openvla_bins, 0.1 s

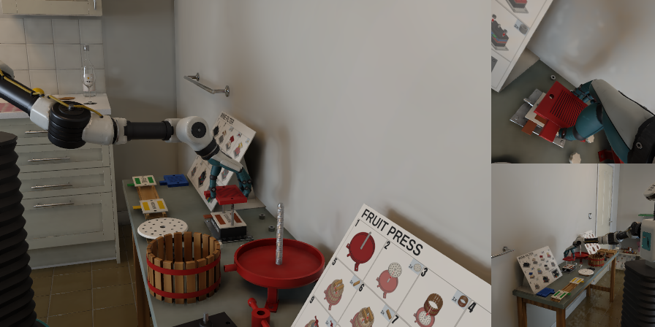R -51 85 1416, -1 96 27, 94 -8 32, 75, tips 16 4 125, 21 95 127, 4 93 125, -12 93 122, -28 93 108. Base. Camera 596, 1 -96 -27

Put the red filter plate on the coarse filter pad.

127 129 129 128 128 128 160 128 128 128 128 128 128 128 128 128 128 128 128 128 128 128 128 128 128
